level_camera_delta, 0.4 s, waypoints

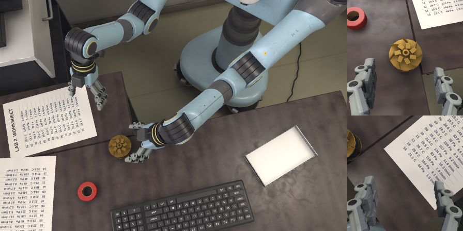R -285 952 340, -14 91 -38, -93 0 36, 88. L -136 964 196, -64 77 -2, -3 0 100, 88. Camera 1038, 0 96 29, 100 0 0

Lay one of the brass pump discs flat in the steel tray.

R500501500 L469510501499501500500
